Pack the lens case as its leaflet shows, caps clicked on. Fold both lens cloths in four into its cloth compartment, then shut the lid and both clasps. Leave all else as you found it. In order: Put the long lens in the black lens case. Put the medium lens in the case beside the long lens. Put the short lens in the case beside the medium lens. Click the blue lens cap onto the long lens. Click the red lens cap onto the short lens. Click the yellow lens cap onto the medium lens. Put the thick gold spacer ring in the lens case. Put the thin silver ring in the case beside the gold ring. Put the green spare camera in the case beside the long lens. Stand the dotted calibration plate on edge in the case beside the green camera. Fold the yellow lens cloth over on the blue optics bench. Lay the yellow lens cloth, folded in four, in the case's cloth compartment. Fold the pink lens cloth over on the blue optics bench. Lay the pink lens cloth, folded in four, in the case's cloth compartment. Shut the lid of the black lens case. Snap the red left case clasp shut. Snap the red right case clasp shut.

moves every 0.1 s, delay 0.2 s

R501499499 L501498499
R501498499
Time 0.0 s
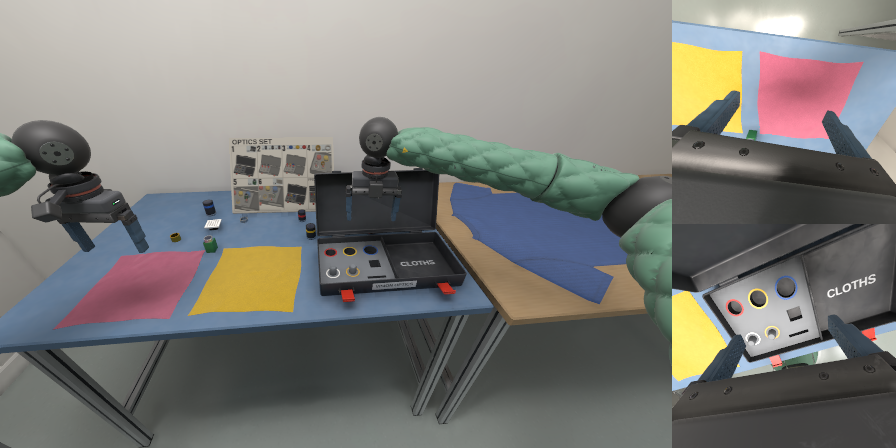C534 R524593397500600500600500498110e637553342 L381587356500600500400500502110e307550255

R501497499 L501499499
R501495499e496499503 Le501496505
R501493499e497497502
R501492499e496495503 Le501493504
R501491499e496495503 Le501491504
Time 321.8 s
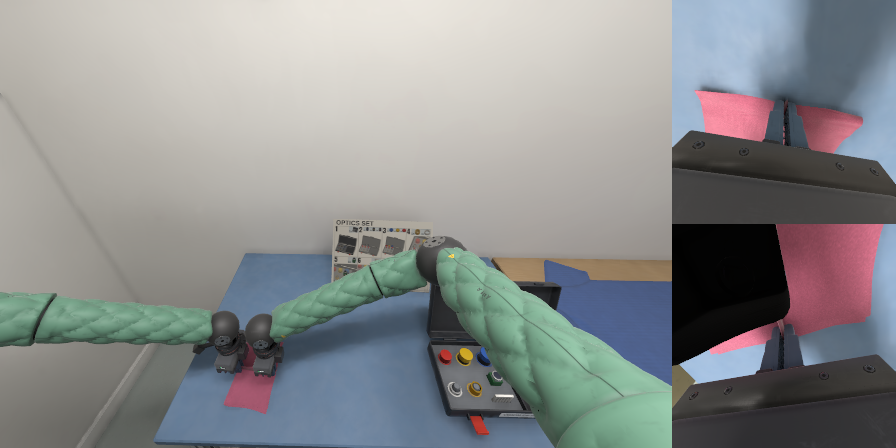C534 R450708351499600500507500600004e563597358 L423709353501600500508500600004e331581306

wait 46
R502500499 L500499498
R502498499 L500497498
R502495499 L500495498
R502493499 L501493499
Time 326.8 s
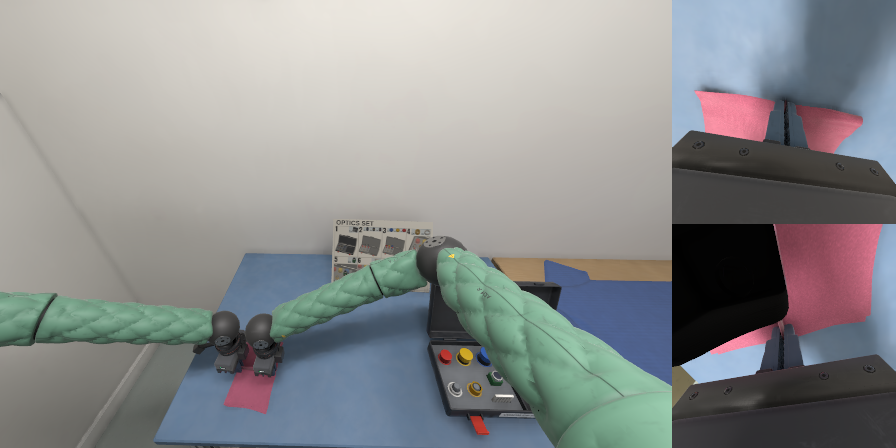C534 R450708351499600500507500600004e564597358 L423708353500600500508500600003e331581306

R501491499 L501491499500500500495
R501492498 L501491499
R501493498 L500493499
R501495499 L501495499
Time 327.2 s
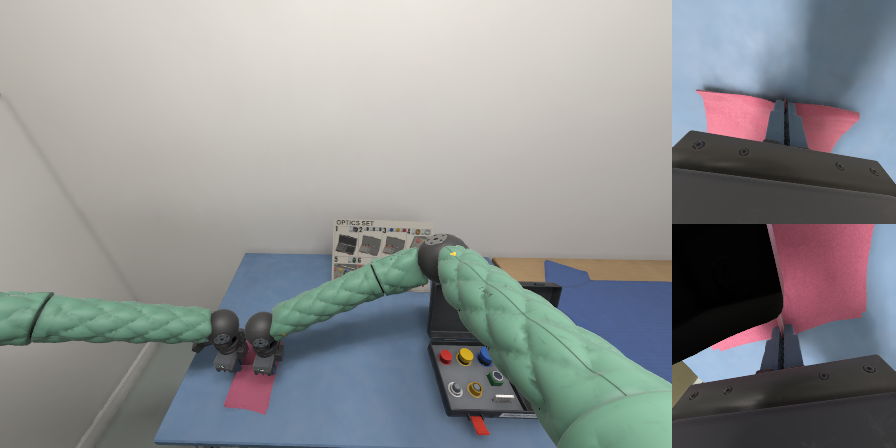C534 R450706351499600500507500600004e564596358 L423706353500600500508500600003e330580305

hold
hold
hold
hold
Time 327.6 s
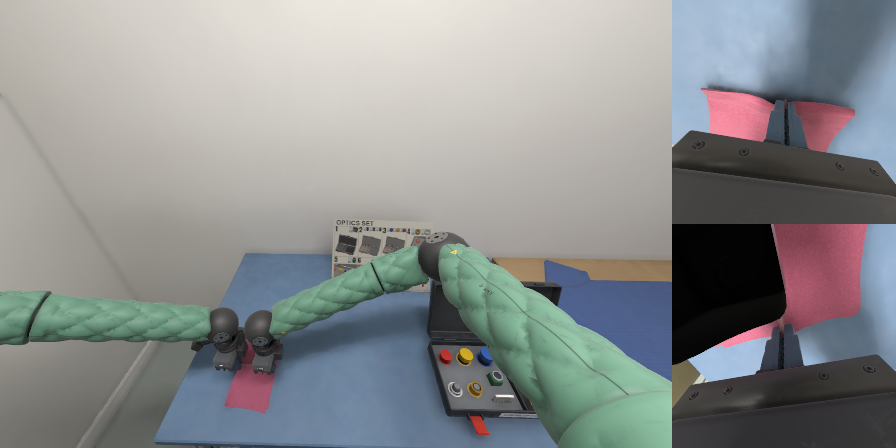C534 R450705351500600500507500600004e564595358 L423705353500600500508500600002e330580305

hold
R501497499 L500496499
R501494499 L500493499
R501490499 L501490499
R502488498 L501488498
R502487499 L501487499
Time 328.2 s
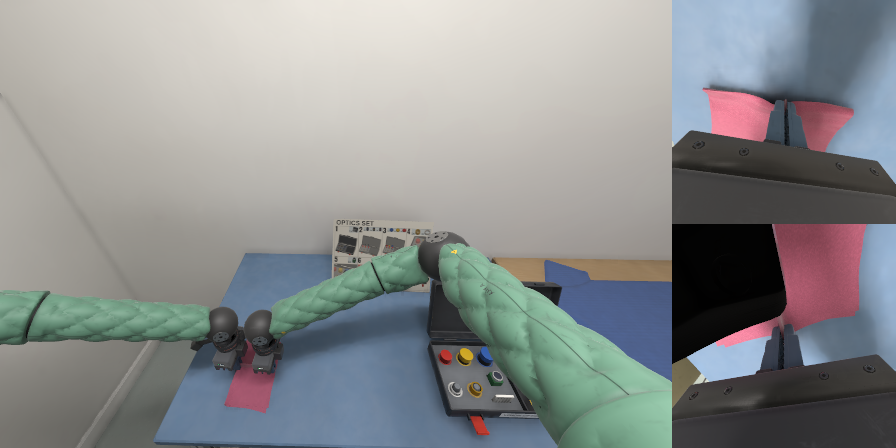C534 R450704351499600500507500600004e565594358 L423704353500600500508500600002e330579304

R501486499 L500486499e500493502
R501486499 L500487499
R501487499 L501487499
R501490499 L501490499
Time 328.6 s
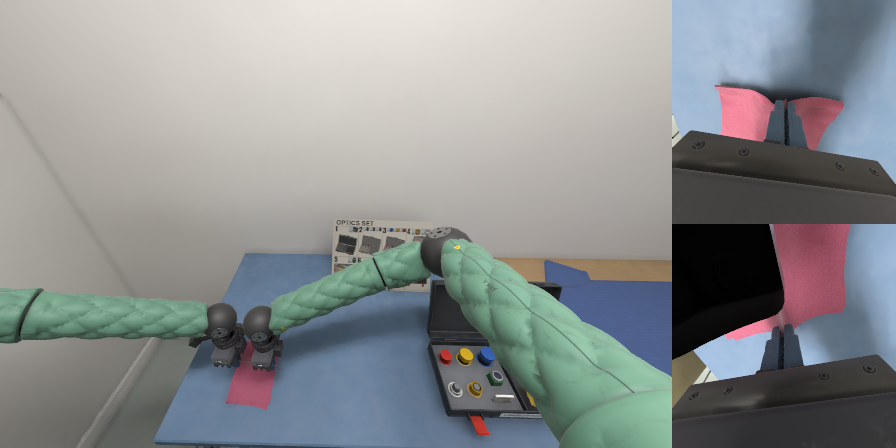C534 R450699351499600500507500600004e565591359 L423699353500600500508500600002e328577303

R501493499 L501493499
L500496499
hold
hold
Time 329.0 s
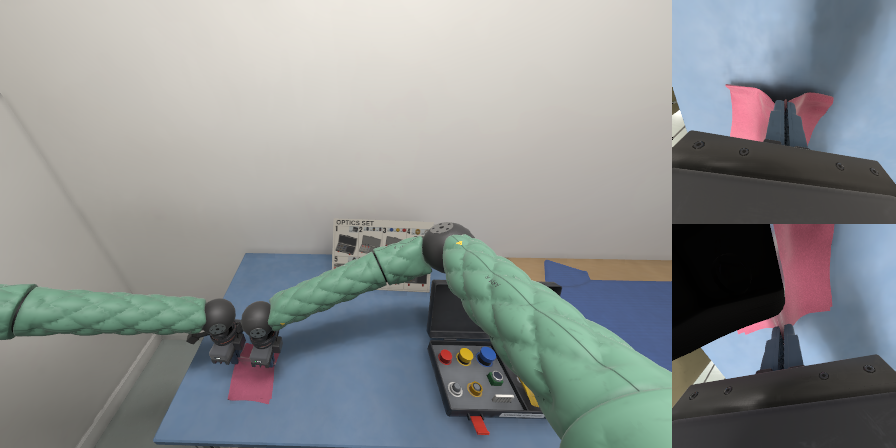C534 R450695351499600500507500600004e566589360 L423695353500600500508500600002e328575303

L501498499
R501497498 L501497499
R502492498 L502492499
R502484499501501500500 L502484500
R503475499501502500500 L503475500500501501500
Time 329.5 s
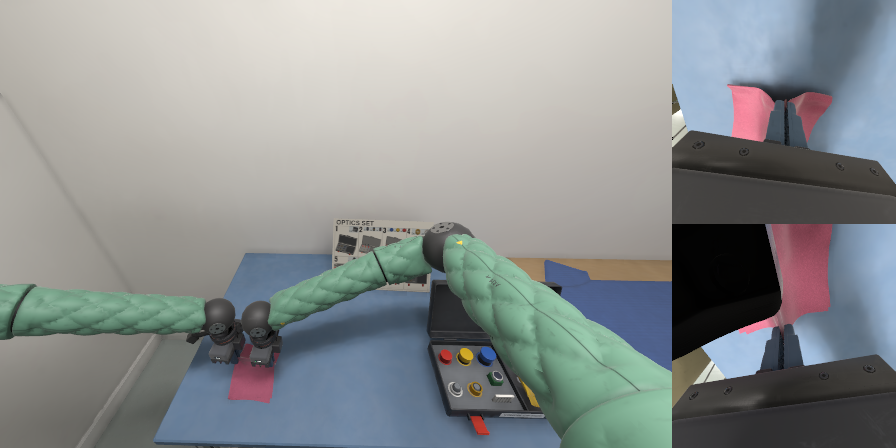C534 R450695351499600500507500600004e566589360 L423695353500600500508500600002e328575302

R504468499500502499500 L503468499500502501500
R505462498500502499500 L504461500500503500500e497484498
R506459498500502500500 L506459500500503500500
R513462498500504501500 L513463502500504501500
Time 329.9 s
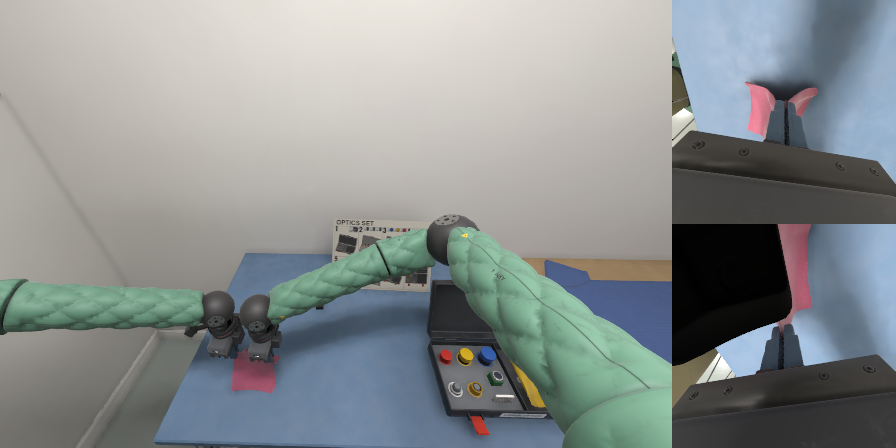C534 R451686350500600500509500600004e568583361 L424686353500600500509500600002e326571301

R521468498500506501500 L521469502500505501500
R531478497500508501500 L531477504500507501500
R537484496500509501500 L539483505500509501500e525496536
R541487497500509501500 L543486506500510502500
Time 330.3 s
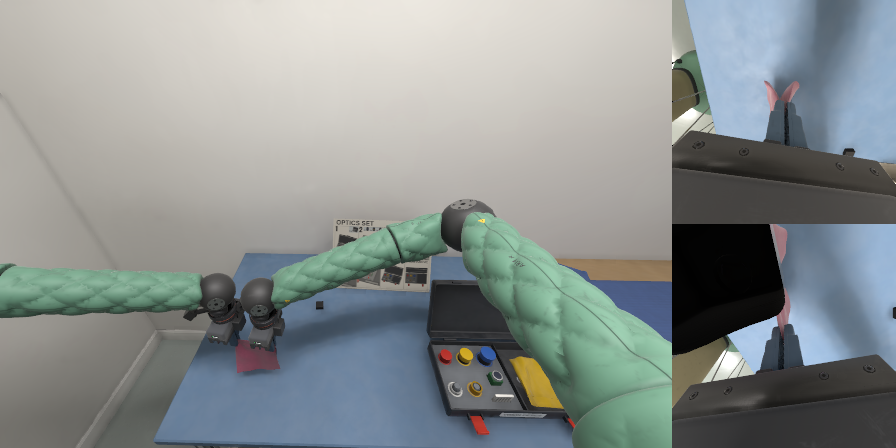C534 R456671350499600501515499599004e576575362 L429672354500600500515500599002e326566302

R542487497500510502500 L544486506501510502500
R542488495500510502500 L544487505501510501500
R539487495500510501500 L543487504501510501500
R539486495501510501500 L543487504500510501500e535496537
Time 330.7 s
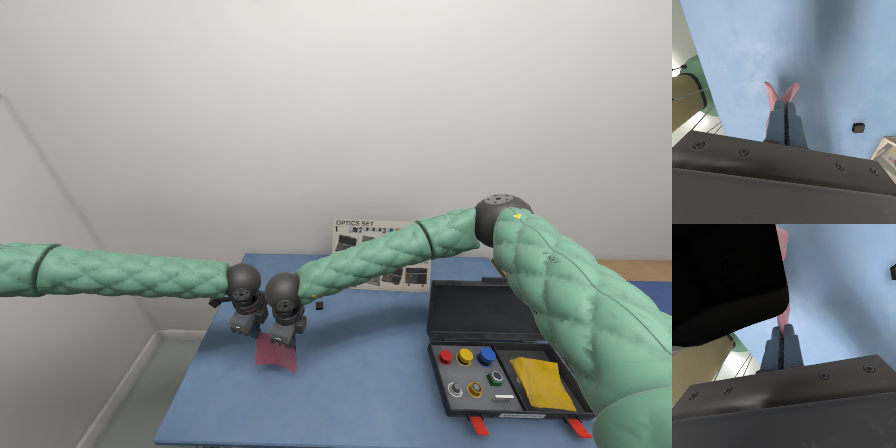C534 R471666349497600501528500596004e592571359 L445666357498600501528500596002e336565317

R540487496501510501500 L543487505500510501500e539495537
R540489496501510502500 L544488506501511501500e540496535
R541490496500511502500 L546490506501512502500
R541495495500512502500 L546494506501513502500
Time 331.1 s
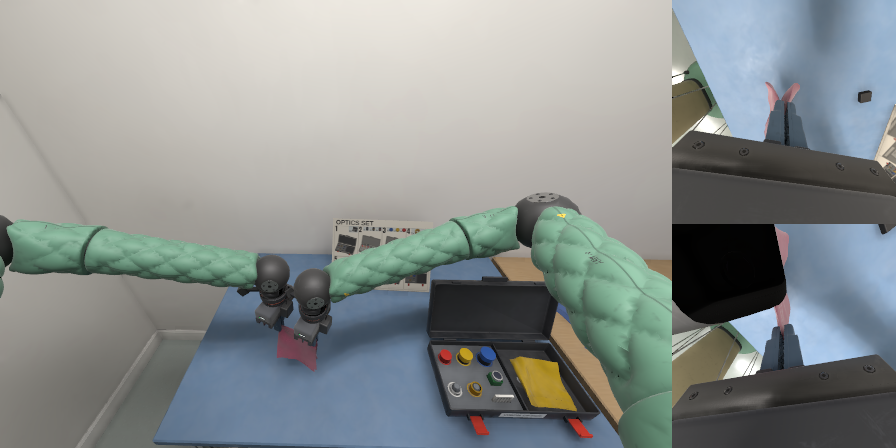C534 R486661348495600503541500591004e609568355 L462661359496600501541500591002e349562331

R541497495501514501500 L547496506501514502500
R539498494501515501500 L547498505502514502500e546500530
R538498494501515501500 L547498505502514501500
R539498494502515501500 L548498506502515501500
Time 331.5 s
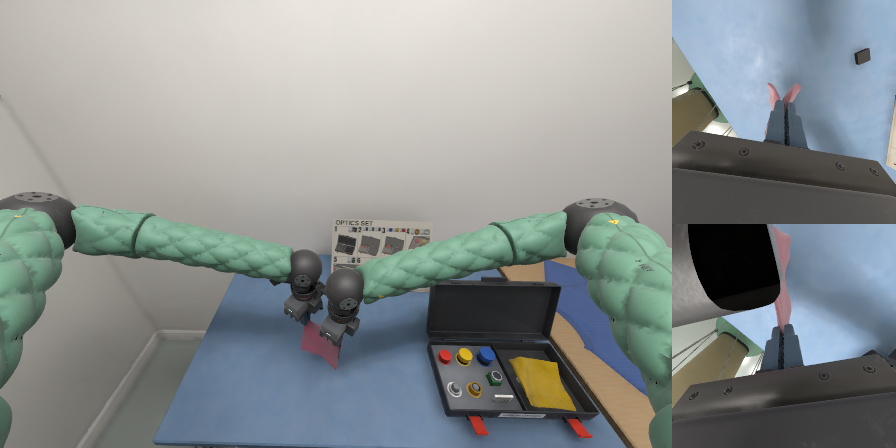C534 R503659347492600505557500582004e627567346 L480659362494600503557501582002e365562344

R539498495502515501500 L548498505502515501500
R538498495502514501500 L548498505502515502500e551500522
R538499496502514501500 L548498505502515501500e550500519
R537499496501515501500 L548498505502515501500e550500517
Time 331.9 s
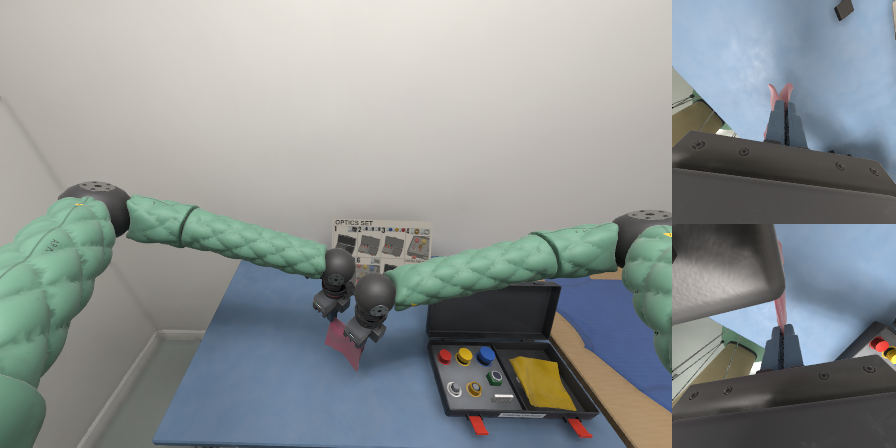C534 R518658345492599509573500569004e642568335 L499658365493600507573500569002e384562354

R536498496501515501500e533499469 L548498505503515501500
R535499496502514501500e530500469 L547499504503514501500
R535497498503514501500e528498468 L547497504502514500500
R536499497502514500500e528499467 L547499503502514500500
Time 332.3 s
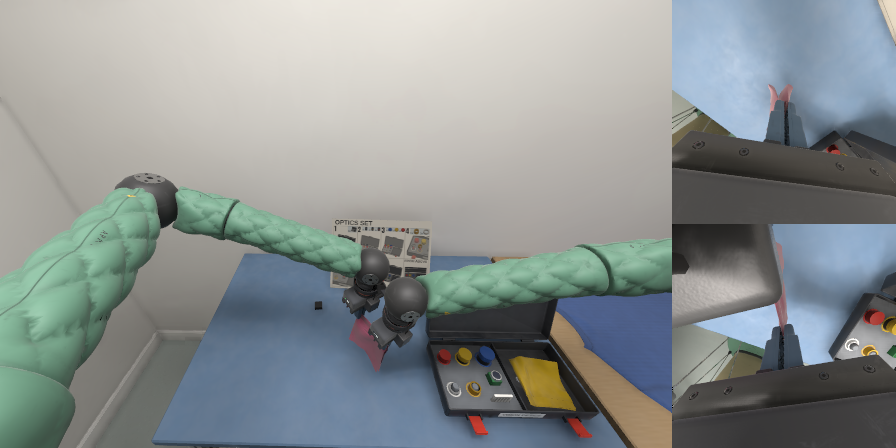C534 R533658344492599513586500552004e657568322 L519658367493599511586501552002e405560362

R536498499502513500500 L547498504502513500500
R536499500501511500500 L546499505503511500500
R536499501501510500500 L545499505502510500500
R537499501502510500500 L546499504502510500500
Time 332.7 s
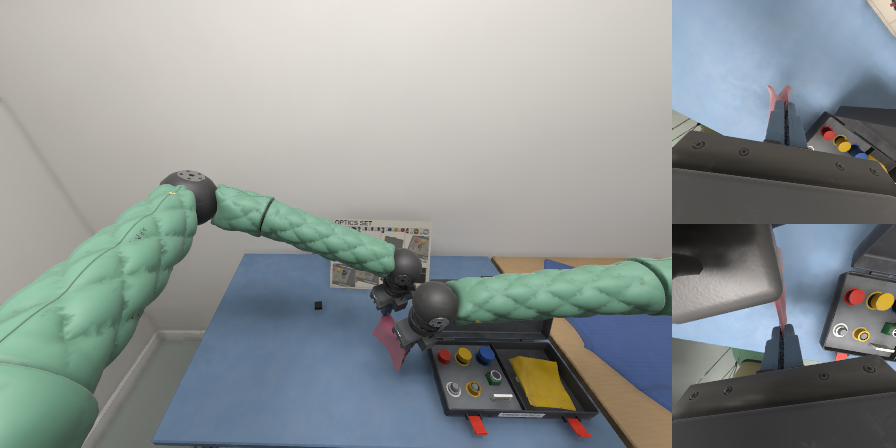C534 R548658344494598517594500534004e668567308 L539658369494599515594500534002e423561365

R537499501502510500500 L546499504502510500500
R537499501502509500500 L545499504503510500500e547506498
R537499502502510500500 L546499504503510500500e546504497
R536499502502510500500e515496467 L545499504502510499500e546507496
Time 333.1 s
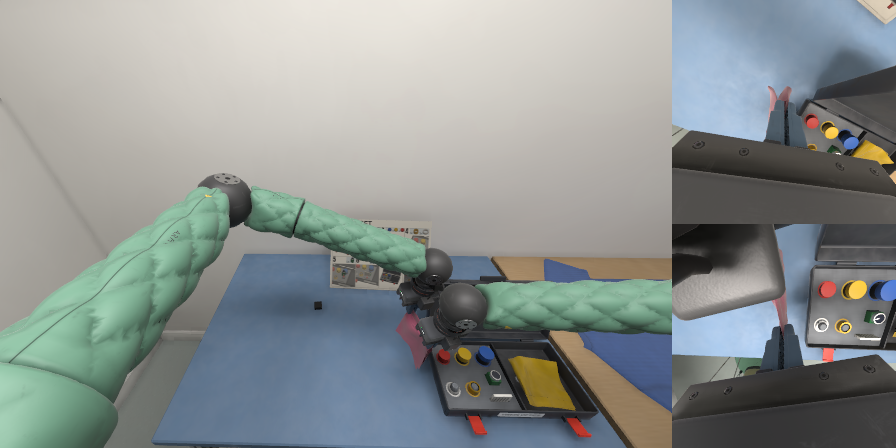C534 R563659345496598520598500521004e678567293 L557659371496598517598501521002e440563366

R536500502501510500500e514497468 L545500503502510499500e546510494
R532497503501509500500e512494472 L540497504502509500500
R527500501501507500500e508499477 L534500502502507500500
R519499501501505499500e507498484 L524499502502505499500
